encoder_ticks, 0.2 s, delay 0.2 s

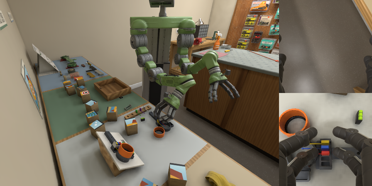R joints -23 38 17 53 90 126 -59, 680 -136 924, 31 -64 -71, -90 -44 0, 22, tips 18 -19 147, 18 19 147, -18 19 147, -18 -20 146. L joints 0 -9 76 61 142 100 -113, 663 230 1021, 70 12 -71, 17 -98 0, 126, tips 18 74 147, 18 -74 147, -18 -74 147, -18 74 147. Torso joints 653. Base. Camera 1262 -306 1430, -86 8 -50, 10 100 0
1786,2485,2243,2647,3069,3476,1371,22,18,-19,147,18,19,147,-18,19,147,-18,-20,146,2050,1942,2916,2742,3665,3187,761,126,18,74,147,18,-74,147,-18,-74,147,-18,74,147,653,0,0,2048

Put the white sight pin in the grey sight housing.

1795,2319,2394,2786,2983,3586,1189,22,18,-19,147,18,19,147,-18,19,147,-18,-20,146,2050,1941,2917,2743,3665,3188,761,126,18,74,147,18,-74,147,-18,-74,147,-18,74,147,653,0,0,2048
